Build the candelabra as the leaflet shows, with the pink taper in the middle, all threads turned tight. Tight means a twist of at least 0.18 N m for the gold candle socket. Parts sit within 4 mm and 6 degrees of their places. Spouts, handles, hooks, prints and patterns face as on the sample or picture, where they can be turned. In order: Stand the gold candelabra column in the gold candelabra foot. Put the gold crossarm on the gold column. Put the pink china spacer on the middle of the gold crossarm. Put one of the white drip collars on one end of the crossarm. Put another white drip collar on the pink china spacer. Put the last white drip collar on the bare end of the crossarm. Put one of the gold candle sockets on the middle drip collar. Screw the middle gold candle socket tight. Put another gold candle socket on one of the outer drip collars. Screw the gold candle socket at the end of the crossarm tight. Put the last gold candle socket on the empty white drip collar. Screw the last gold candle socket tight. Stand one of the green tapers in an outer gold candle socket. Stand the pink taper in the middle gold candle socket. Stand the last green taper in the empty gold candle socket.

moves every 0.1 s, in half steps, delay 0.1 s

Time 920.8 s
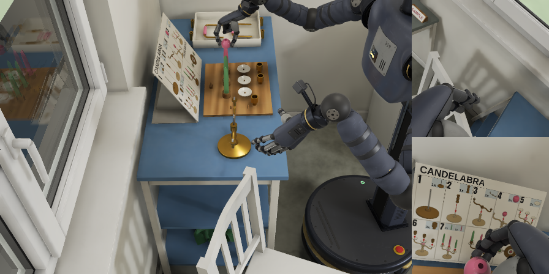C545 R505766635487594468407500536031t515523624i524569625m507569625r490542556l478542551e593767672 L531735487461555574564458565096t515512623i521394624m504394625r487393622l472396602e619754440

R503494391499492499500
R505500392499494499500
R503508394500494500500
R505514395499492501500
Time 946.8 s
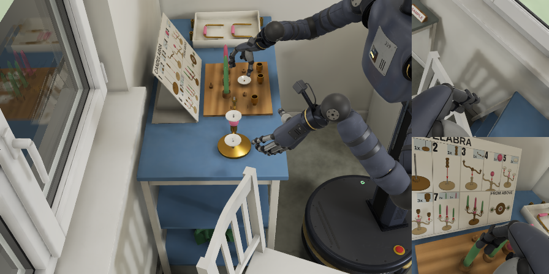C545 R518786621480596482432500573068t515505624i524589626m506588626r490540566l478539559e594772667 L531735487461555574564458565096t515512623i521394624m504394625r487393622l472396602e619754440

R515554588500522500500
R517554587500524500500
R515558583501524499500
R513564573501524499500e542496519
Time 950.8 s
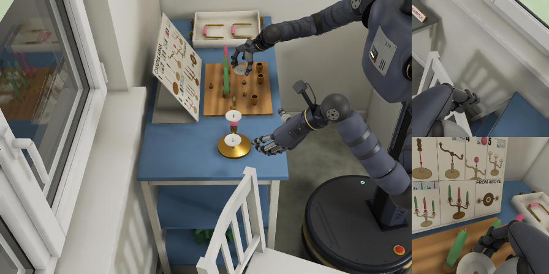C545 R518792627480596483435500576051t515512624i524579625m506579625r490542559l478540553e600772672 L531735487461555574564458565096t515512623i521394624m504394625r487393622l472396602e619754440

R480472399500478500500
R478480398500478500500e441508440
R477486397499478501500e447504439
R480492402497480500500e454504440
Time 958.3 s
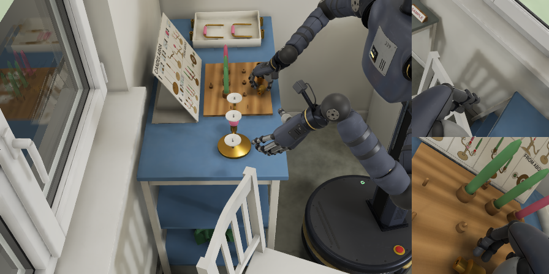C545 R541824636504600509409500542040t515519624i524574625m507574625r490540566l479539560e612763684 L531735487461555574564458565096t515512623i521394624m504394625r487393622l472396602e619754440

Ri500495500
R500502500t500504500i500495500m500495500
Rt500504500i500495500m500495500
Ri500495500m500495500
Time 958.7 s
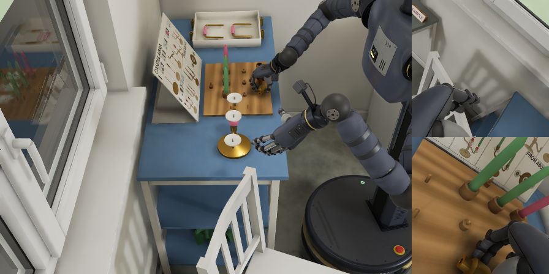C545 R541826636504600509409500542029t515524624i524568625m507569625r490540566l479539560e612763684 L531735487461555574564458565096t515512623i521394624m504394625r487393622l472396602e619754440

Rt500501500i500499500m499500500
Rt500506499i500498499m500499499r500500499l500500499
Rt501510497i499496498m500497498r500500497l500500497
Rt501512497m500495498l501500497
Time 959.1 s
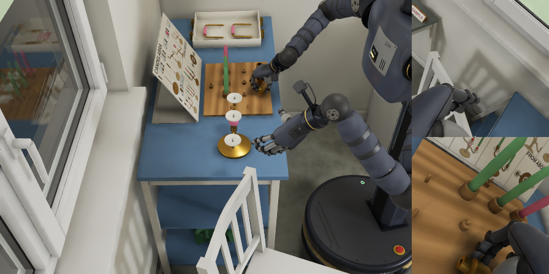C545 R541826636504600509409500542027t515525625i524566626m506567625r490540566l479539560e612763684 L531735487461555574564458565096t515512623i521394624m504394625r487393622l472396602e619754440

Ri499495499r500500497
Ri499494499m499494499r500500497l501500497
hold
R500496500r500500497l500500498
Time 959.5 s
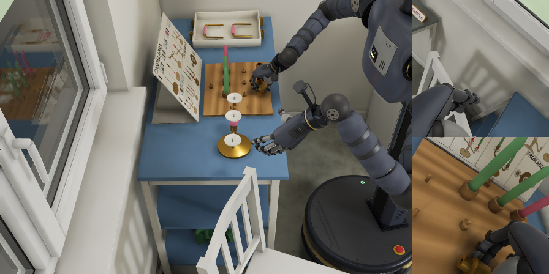C545 R541826636504600509409500542025t515526624i523566625m506567625r490540562l480539556e612763684 L531735487461555574564458565096t515512623i521394624m504394625r487393622l472396602e619754440

R500480500m500495498r500500497l500500498
R500460500501498501500
R501436499510492504500r500501497l500501498e484474512
R501418496520486504500e475474510
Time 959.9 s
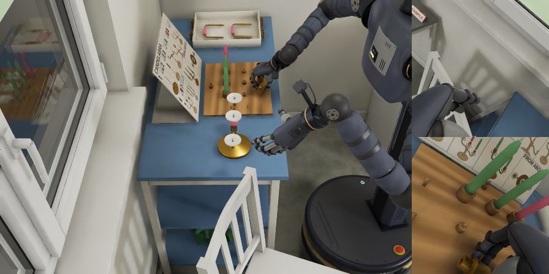C545 R541821636503600509409499542025t515526624i523566625m506566625r491540559l479539553e612762685 L531735487461555574564458565096t515512623i521394624m504394625r487393622l472396602e619754440

R501406496527484505500e473478506
R501402496529482507500
R501400496529482507500r499501499l500501499
R502402494529482507500
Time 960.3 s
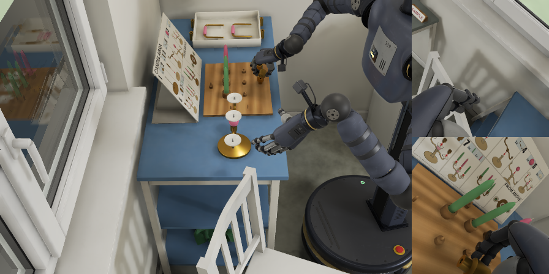C545 R541802636497596527405489529025t515526624i523566625m506566625r491541557l479540552e607757686 L531735487461555574564458565096t515512623i521394624m504394625r487393622l472396602e619754440

R501404490529482507500
R498412487529482507500r500502499l500501499
R496434483524486506500
R494456479517488505500
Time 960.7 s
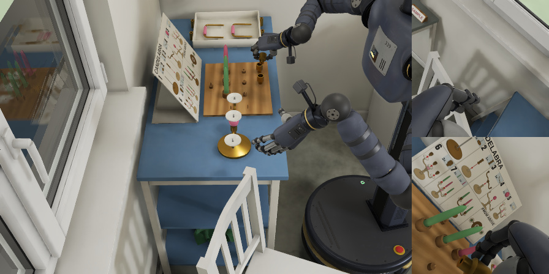C545 R540781635487588546403479512025t515526624i523566625m506566625r490542556l478541551e599755684 L531735487461555574564458565096t515512623i521394624m504394625r487393622l472396602e619754440

R491462471514486505500e482550457
R488464471517488505500e513622410
R486466464520490504500e518638377
R484466451526488504500e493592387
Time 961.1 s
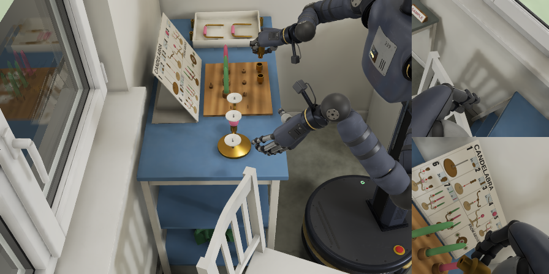C545 R538771629478581555403474500025t515526624i523566625m506566625r490543556l478542550e596768673 L531735487461555574564458565096t515512623i521394624m504394625r487393622l472396602e619754440

R476468431529484507500e467550401
R468476416530482508500e467538401
R465480410530480508500e480536396
R466482409530480508500e491534396
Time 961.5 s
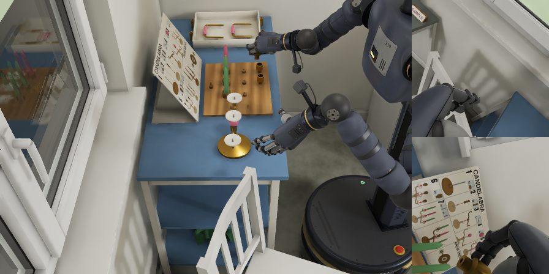C545 R533764616469567567405472484025t515526624i523566625m506566625r490543556l478542550e592783649 L531735487461555574564458565096t515512623i521394624m504394625r487393622l472396602e619754440

R466482409527482508500t499511497e501530399
R465482407527482508500e495514415
R463482409529480507500e478496440
R465484410529480507500e457480462
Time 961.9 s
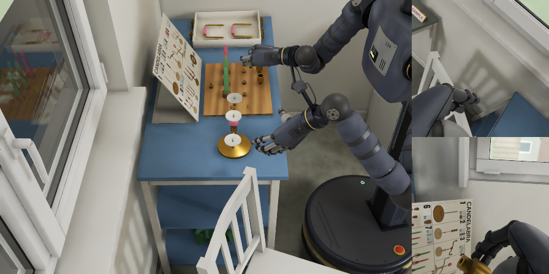C545 R524759596455550574411472465025t514526624i523566625m506566625r490543556l478542550e590788628 L531735487461555574564458565096t515512623i521394624m504394625r487393622l472396602e619754440

R463484412527480508500e451474468
R465484413527480508500e458474466
R468490416529480507500
R470498423529480507500
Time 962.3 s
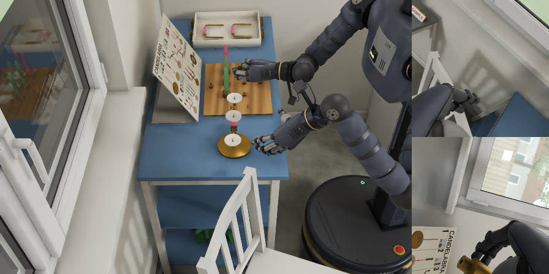C545 R516755576442530576418477447025t514526624i523566625m506566625r490543556l478542550e581784619 L531735487461555574564458565096t515512623i521394624m504394625r487393622l472396602e619754440

R475518438529480507500t501511498
R480540456526480507500
R489566477526480507500
R495584490527482505500
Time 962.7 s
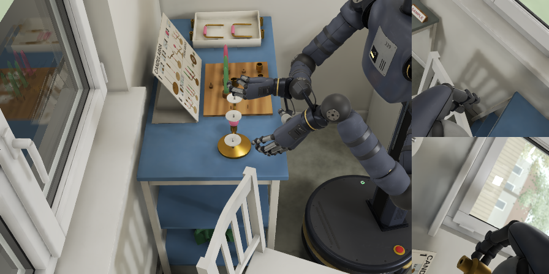C545 R510758562431510571428486432025t514526624i523566625m506566625r490543556l478542550e578781616 L531735486461554574564458565096t515512623i521394624m504394625r487393622l472396602e619754440

R501592499527482505500
R501586501523484507500
R500566503514490505500
R500544503507494501500
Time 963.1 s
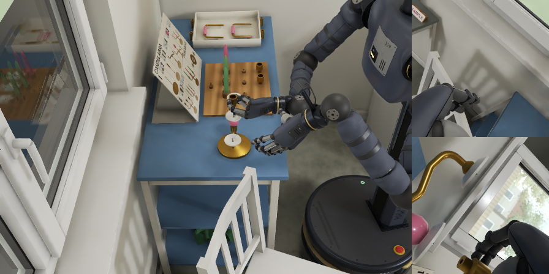C545 R509776560422493562438497422025t514526624i523566625m506566625r490543556l478542550e582784625 L531735487461555574564458565096t515512623i521394624m504394625r487393622l472396602e619754440

R501522501
hold
hold
hold
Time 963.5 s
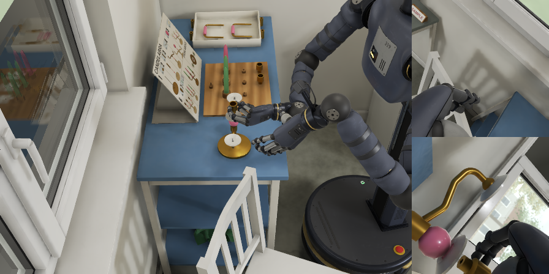C545 R509782560420491560440500420025t514526624i523566625m506566625r490543556l478542550e583785627 L531735487461555574564458565096t515512623i521394624m504394625r487393622l472396602e619754440

hold
R500500500
R500504500
R500508500499500501500
R501512501497500503500
R501512501
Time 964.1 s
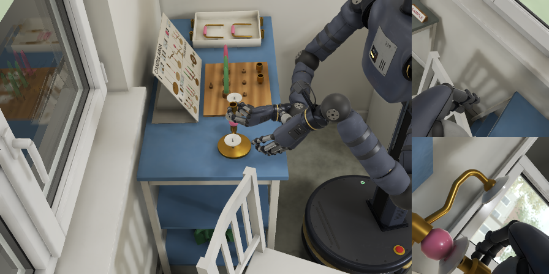C545 R509783560421490560440499420025t514526624i523566625m506566625r490543556l478542550e583785627 L531735487461555574564458565096t515512623i521394624m504394625r487393622l472396602e619754440

R501510501
R500508500
R500508500
R501508499
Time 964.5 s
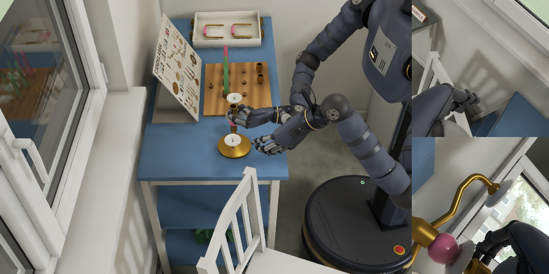C545 R509785560421490560440498420025t514526624i523566625m506566625r490543556l478542550e584785627 L531735487461555574564458565096t515512623i521394624m504394625r487393622l472396602e619754440

R501508499t502511498
R500506500
hold
hold
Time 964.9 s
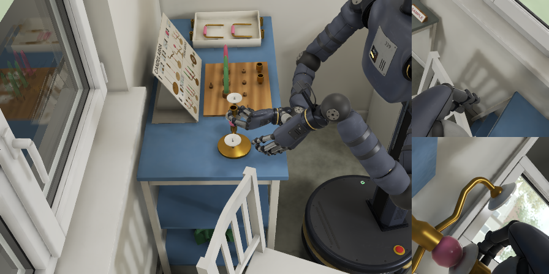C545 R509786560421490560440498420025t515526624i523566625m506566625r490543556l478542550e585786626 L531735487461555574564458565096t515512623i521394624m504394625r487393622l472396602e619754440

Rt501508498i500496499m500496499
R500498500t500502500i500499500m500499500
Rt500499500i500501500m500501500
R500498500499500499500t500498500i500502500m500502500
R499496501497498495500t500497500i500504500m500504500
R500496503495496488500t500496500i500505500m500505500
R500496503494494479500t500496500i500506500m500505500r500499502l500499501
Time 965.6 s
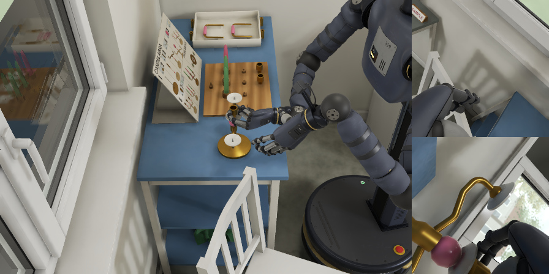C545 R509786560420493560440498420030t515523625i523568625m506569625r490543556l478542550e585786627 L531735487461555574564458565096t515512623i521394624m504394625r487393622l472396602e619754440

R500496503493492475500r500498506l501498505
R501494501491490471500m500502500r500498504l500498504
R501494501491490468500r500498506l501499506
R499492501491490468500r500499505
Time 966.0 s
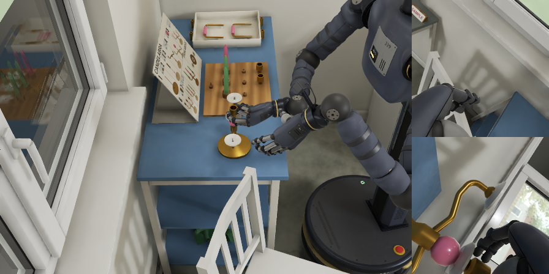C545 R509786560417510555445504416039t514519625i524574625m506573625r490541560l478540554e584785630 L531735487461554574564458565096t515512623i521394624m504394625r487393622l472396602e619754440

R497492503490488469500t501500500l501500504
R497494503490488469500r500500502l500500502
R499496504491490468500r500500501
R500494503491490468500r500500501
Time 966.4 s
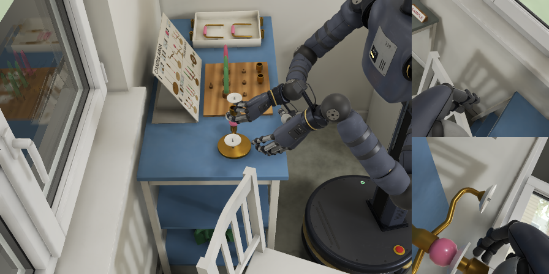C545 R509786560418534546454510412040t515519625i524574625m506574625r490540565l479539559e582783633 L531735487461554574564458565096t515512623i521394624m504394625r487393622l472396602e619754440

R499494501491490468500
R497496503489490467500
R497494503489490467500
R497494503491490468500
